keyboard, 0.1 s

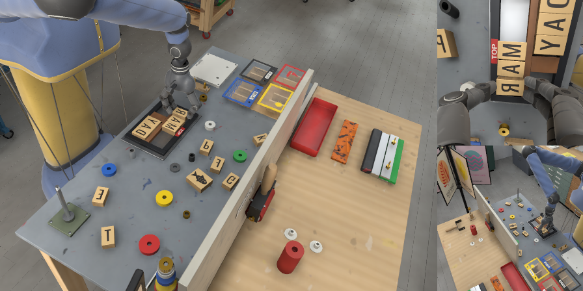R -45 886 977, 5 100 -3, -89 5 46, 51, tips 0 -37 176, 15 37 178, -15 37 178. Base. Camera 938, 8 73 68, 99 -11 0

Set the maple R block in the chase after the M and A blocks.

> f1 s2 j1 x14
